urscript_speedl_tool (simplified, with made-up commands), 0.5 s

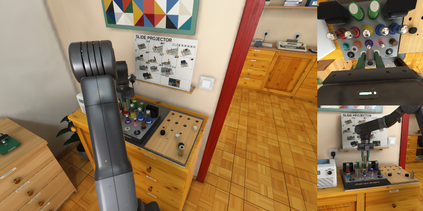R -189 504 705, 0 100 -1, 89 -1 -46, 26. Base. Camera 689, 0 58 81, 100 0 0

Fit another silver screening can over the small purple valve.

speedl(in_tool([0.001, -0.009, 0.016, 0.00, 0.00, 0.00]), a=5)
rq_move(255)
set_base([0.000, 0.000, 0.000])
